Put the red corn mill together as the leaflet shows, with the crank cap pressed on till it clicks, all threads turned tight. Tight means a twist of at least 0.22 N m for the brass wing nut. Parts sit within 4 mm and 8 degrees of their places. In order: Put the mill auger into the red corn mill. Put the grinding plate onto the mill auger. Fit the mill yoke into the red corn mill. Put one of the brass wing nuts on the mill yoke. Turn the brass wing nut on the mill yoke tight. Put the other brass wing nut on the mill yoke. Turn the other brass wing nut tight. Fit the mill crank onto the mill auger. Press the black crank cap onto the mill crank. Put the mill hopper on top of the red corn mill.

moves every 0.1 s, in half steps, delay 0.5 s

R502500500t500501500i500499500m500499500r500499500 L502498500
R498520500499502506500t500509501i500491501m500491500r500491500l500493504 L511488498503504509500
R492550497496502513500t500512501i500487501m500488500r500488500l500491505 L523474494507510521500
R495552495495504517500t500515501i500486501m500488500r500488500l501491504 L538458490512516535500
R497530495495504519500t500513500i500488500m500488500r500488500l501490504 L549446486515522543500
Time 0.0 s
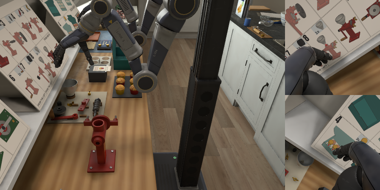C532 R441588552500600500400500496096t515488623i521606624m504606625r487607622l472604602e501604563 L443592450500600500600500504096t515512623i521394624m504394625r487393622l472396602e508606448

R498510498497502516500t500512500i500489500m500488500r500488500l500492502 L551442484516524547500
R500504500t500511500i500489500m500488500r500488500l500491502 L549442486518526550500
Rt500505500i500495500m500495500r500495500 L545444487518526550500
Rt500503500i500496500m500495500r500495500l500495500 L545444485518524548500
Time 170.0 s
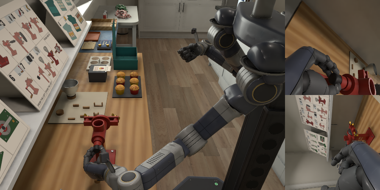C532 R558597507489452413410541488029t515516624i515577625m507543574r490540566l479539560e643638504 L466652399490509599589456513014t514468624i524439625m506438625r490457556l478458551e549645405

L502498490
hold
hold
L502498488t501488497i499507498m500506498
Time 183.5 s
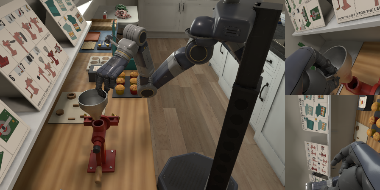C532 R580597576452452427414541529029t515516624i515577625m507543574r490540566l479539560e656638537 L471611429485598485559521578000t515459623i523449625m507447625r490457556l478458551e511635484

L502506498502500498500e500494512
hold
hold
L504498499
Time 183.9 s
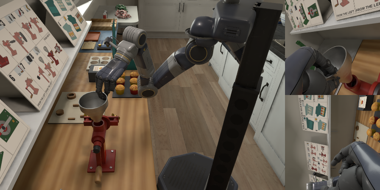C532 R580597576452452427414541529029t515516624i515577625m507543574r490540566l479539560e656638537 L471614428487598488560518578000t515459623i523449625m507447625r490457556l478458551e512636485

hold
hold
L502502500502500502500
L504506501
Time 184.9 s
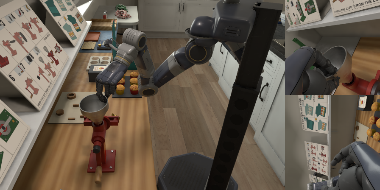C532 R580597576452452427414541529029t515516624i515577625m507543574r490540566l479539560e656638537 L471616428487599490560515579000t515459623i523449625m507447625r490457556l478458551e513635487

L502502498
L504504503497500504500m498519488
L507508505493498507500
L509508508491498507500
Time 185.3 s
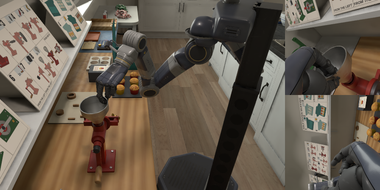C532 R580597576452452427414541529029t515516624i515577625m507543574r490540566l479539560e656638537 L471618428487599490560515579000t515459623i523449625m507447625r490457556l478458551e514636487

L507504505493500505500
hold
hold
hold
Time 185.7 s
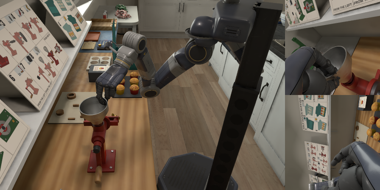C532 R580597576452452427414541529029t515516624i515577625m507543574r490540566l479539560e656638537 L471619428487599490560516578000t515459623i523449625m506447625r490457556l478458551e515638487

L506504503495500503500
L507510507491500507500
L507512507491500507500
L507510507493500505500
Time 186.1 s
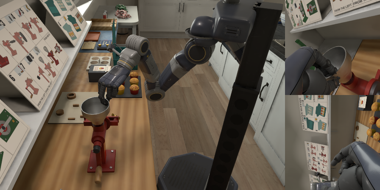C532 R580597576452452427414541529029t515516624i515577625m507543574r490540566l479539560e656638537 L472620429483597485559522578000t515459623i523449625m506447625r490457556l478458551e521642487

L506512503495500503500
L504512501495500503500
hold
hold
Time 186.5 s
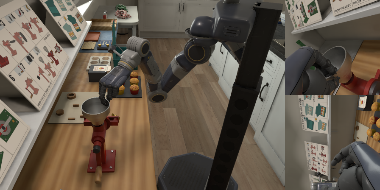C532 R580597576452452427414541529029t515516624i515577625m507543574r490540566l479539560e656638537 L472621429481597482558526577000t515459623i523449625m506447625r490457556l478458551e525644487

L502500500
hold
Lt505475488i497514493m499514491
Lt502491497i499505498m500505497
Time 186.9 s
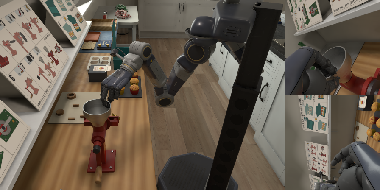C532 R580597576452452427414541529029t515516624i515577625m507543574r490540566l479539560e656638537 L473624430478595478557531576000t515459623i523449625m506448625r490457556l478458551e533649485

L502498498t500501500i499499500m500499500
Lt500502500i498498500m500498500
Lt500503500i500497500m500497500
Lt500504500i500496500m500497500
L502496500t500509500i500488500m500491500r500502504l501501504
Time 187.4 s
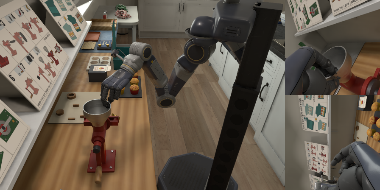C532 R580597576452452427414541529029t515516624i515577625m507543574r490540566l479539560e656638537 L473624431478595477557531576000t515460624i525450625m506447625r490457556l478458551e533649485

L502482498t500507500i500490500l500501503
L502466498r500502507l501502505
L506450499r500501504l500501503
L512444500t500501501r500500504
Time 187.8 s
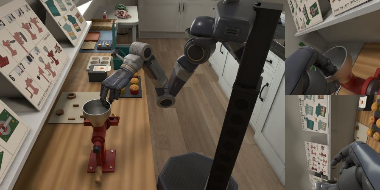C532 R580597576452452427414541529029t515516624i515577625m507543574r490540566l479539560e656638537 L473624430478595477557531576003t515463624i523446625m506444625r490457556l478458551e533649485

L530452501r500500502l500500502
L549466500r500500502
L559476502r500500502l501500502e481478515
L561480500e480472533
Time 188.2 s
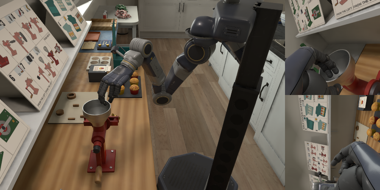C532 R580597576452452427414541529029t515516624i515577625m507543574r490540566l479539560e656638537 L473619430478595477557531576019t515470624i523436625m506436625r490459562l478460555e529647486

L560482502r500501501l501500501e480462545
L558484504l500500501e482456550
L546490502e488462536
L529494499e492474523
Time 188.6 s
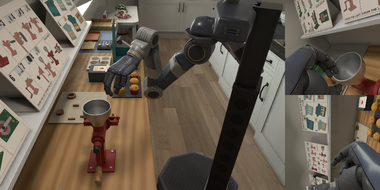C532 R580597576452452427414541529029t515516624i515577625m507543574r490540566l479539560e656638537 L480610431478595477557531576021t515471625i523436625m506435625r490459565l478461558e519640489

L514496498
hold
hold
L500500498
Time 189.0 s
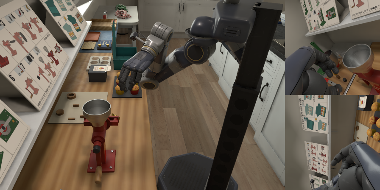C532 R580597576452452427414541529029t515516624i515577625m507543574r490540566l479539560e656638537 L493606432478595478557531576021t515471625i523436625m506435625r490460566l479461559e515632497

hold
hold
hold
hold
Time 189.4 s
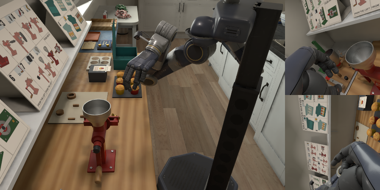C532 R580597576452452427414541529029t515516624i515577625m507543574r490540566l479539560e656638537 L495606432478595477557531576021t515471625i523436625m506435625r490460566l478461559e514629501

hold
hold
hold
hold
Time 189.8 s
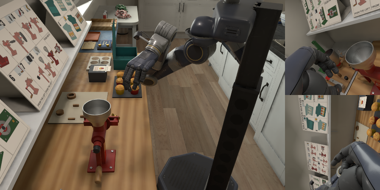C532 R580597576452452427414541529029t515516624i515577625m507543574r490540566l479539560e656638537 L495606431478595477557531576021t515471625i523436625m506435625r490460566l478461559e514629500

hold
hold
hold
hold
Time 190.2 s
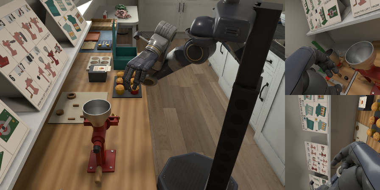C532 R580597576452452427414541529029t515516624i515577625m507543574r490540566l479539560e656638537 L495606431478595477557531576021t515471625i523436625m506435625r490460566l478461559e514629500

done
